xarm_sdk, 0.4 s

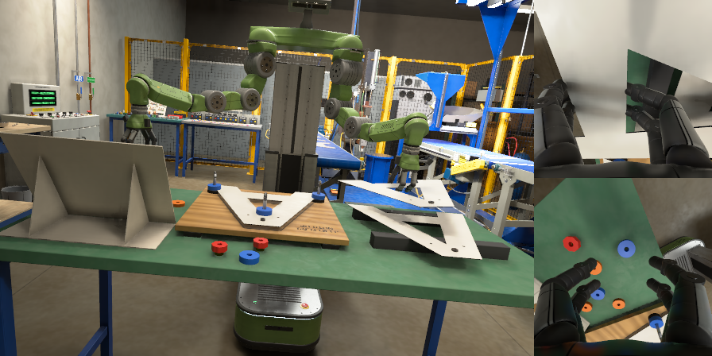R 395 -633 160, 0 0 -100, -87 49 0, 73, tips 18 -44 147, 18 45 147, -18 44 146, -18 -44 146. L 447 397 107, -12 0 -99, 99 0 -12, 67, tips 18 1 138, 18 -83 142, -18 -81 143, -18 0 140. Base. Camera 1769 -138 402, -98 1 -21, -1 100 8
right.set_servo_cartesian([394.8, -632.6, 160.2, -179.9, 0.0, -119.6])
right.set_gripper_position(489)
right.move_thumb(18.0, -44.0, 146.8)
right.move_index(18.4, 44.6, 146.9)
right.move_middle(-18.4, 44.4, 146.1)
right.move_ring(-18.4, -44.1, 146.3)
left.set_servo_cartesian([446.8, 397.4, 106.6, -173.3, -0.1, 89.9])
left.set_gripper_position(454)
left.move_thumb(18.4, 0.6, 138.1)
left.move_index(18.4, -82.8, 141.7)
left.move_middle(-18.4, -81.5, 143.2)
left.move_ring(-18.4, 0.2, 140.0)
base.move(0.0, 0.0, 0.0)

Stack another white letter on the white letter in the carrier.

right.set_servo_cartesian([394.2, -632.8, 160.2, -179.8, 0.1, -119.6])
right.move_index(18.4, 44.5, 147.0)
right.move_middle(-18.4, 44.8, 146.0)
right.move_ring(-18.4, -44.4, 146.3)
left.set_servo_cartesian([448.8, 382.8, 119.3, -174.2, -0.1, 89.9])
left.set_gripper_position(352)
left.move_thumb(18.3, -14.1, 127.1)
left.move_index(18.4, -67.3, 148.0)
left.move_middle(-18.4, -65.3, 149.6)
left.move_ring(-18.4, -8.2, 134.6)
